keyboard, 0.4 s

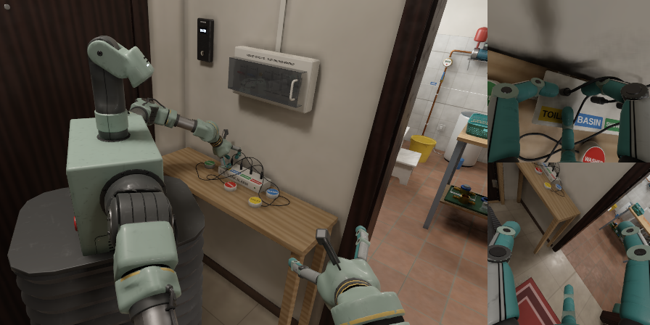R 209 434 450, 15 46 87, 99 -8 -13, 142, tips 0 -82 147, 71 41 147, -71 41 147. L -7 699 1408, 48 78 41, 85 -53 3, 37, tips 0 28 133, 21 -12 133, -24 -16 134. Base. Camera 1569, 3 45 89, 100 -7 0

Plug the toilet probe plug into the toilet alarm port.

L> a37 r43 s36 k3 q5 z28 thumb 0 8 5 index 7 -4 6 middle -4 0 5
